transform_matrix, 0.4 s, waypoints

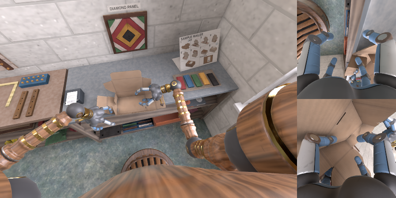R 593 -64 886, 14 88 -44, 9 44 90, 91, tips 0 -53 178, 56 0 178, 0 57 178, -70 1 179. L 472 221 868, 14 -25 -96, 68 73 -8, 127, tips 0 80 183, 67 0 184, 0 -67 184, -62 0 183. Base. Camera 97 -13 1693, 49 -11 -86, -22 -97 0
right matrix: -0.986 0.088 0.142 0.593 0.166 0.436 0.884 -0.064 0.016 0.896 -0.445 0.886; gripper: 0.091; thumb: 0.000 -0.053 0.178; index: 0.056 0.000 0.178; middle: 0.000 0.057 0.178; ring: -0.070 0.001 0.179
left matrix: -0.716 0.682 0.145 0.472 0.642 0.726 -0.247 0.221 -0.274 -0.084 -0.958 0.868; gripper: 0.127; thumb: 0.000 0.080 0.183; index: 0.067 0.000 0.184; middle: 0.000 -0.067 0.184; ring: -0.062 0.000 0.183
base: 0.000 0.000 0.000

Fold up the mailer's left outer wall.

right matrix: -0.989 0.066 0.129 0.591 0.144 0.378 0.914 -0.060 0.012 0.923 -0.384 0.879; gripper: 0.096; thumb: 0.000 -0.058 0.178; index: 0.058 0.000 0.179; ring: -0.067 0.000 0.179
left matrix: -0.786 0.554 0.275 0.483 0.489 0.829 -0.271 0.201 -0.378 -0.078 -0.922 0.870; gripper: 0.154; thumb: 0.000 0.087 0.179; index: 0.087 0.000 0.180; middle: 0.000 -0.087 0.180; ring: -0.087 0.000 0.179
